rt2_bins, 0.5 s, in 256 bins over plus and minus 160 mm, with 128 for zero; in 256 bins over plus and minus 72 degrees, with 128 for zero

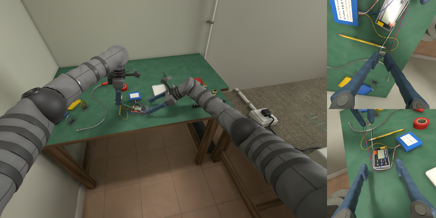R 697 26 45, 12 81 -57, 99 -15 0, 75. L 693 188 94, -3 19 -98, -98 -18 0, 13. Camera 100 -6 628, 70 -5 -72, -7 -100 0

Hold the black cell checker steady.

0 130 140 119 128 128 128 101 134 125 101 128 128 115 248
